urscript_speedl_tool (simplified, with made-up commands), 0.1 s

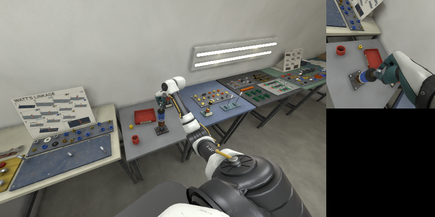R -16 505 575, 1 100 0, -83 1 55, 0, tips 15 36 124, 17 55 126, 6 44 68, -9 40 60, -21 40 54. Base. Head -32 43. Camera 807, 0 68 73, 100 0 0

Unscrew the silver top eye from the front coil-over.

speedl(in_tool([-0.003, 0.003, -0.001, 0.02, -0.01, -1.87]), a=5)
rq_move(255)
set_thumb([0.000, 0.000, 0.000])
set_index([0.000, 0.000, 0.000])
set_middle([0.000, 0.000, -0.014])
set_ring([-0.005, 0.005, -0.012])
set_little([0.000, 0.000, 0.000])
set_base([0.000, 0.000, 0.00])
set_head([0.00, 0.00])
